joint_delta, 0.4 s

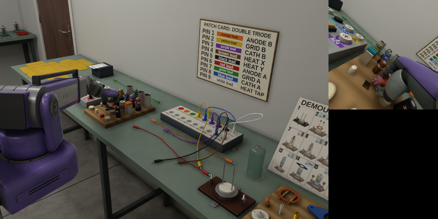R joints -37 75 102 -49 -44 69, 660 336 48, 24 -3 -97, 96 -10 24, 6, tips 16 27 122, 16 65 123, 7 32 73, -8 28 66, -17 31 57. Torso joints 714. Base. Camera -275 -760 708, 70 57 -43, 63 -78 1

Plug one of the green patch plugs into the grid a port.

R497523492516482478494t501509498i501490498m500500498r500500498l500501500 B500500500
